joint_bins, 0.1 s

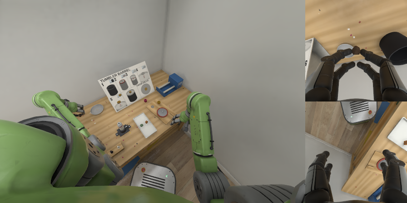R joints -14 -41 90 69 108 162 42, 400 -117 169, 0 0 -100, 18 98 0, 126, tips 18 -74 147, 18 74 147, -18 74 147, -18 -74 147. L joints 61 -8 59 70 59 -133 -67, 347 595 159, 27 15 -95, -51 86 -1, 18, tips 18 16 147, 18 -18 147, -18 -9 145, -18 10 145. Torso joints 733. Base. Camera 104 17 771, 58 13 -80, 22 -98 0

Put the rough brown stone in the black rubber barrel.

128 128 128 128 128 128 128 255 128 128 128 128 128 128 128 128 128 128 128 128 137 149 117 113 133 129 105 7 128 128 128 128 128 128 128 128 128 128 128 128 128 128 128 128
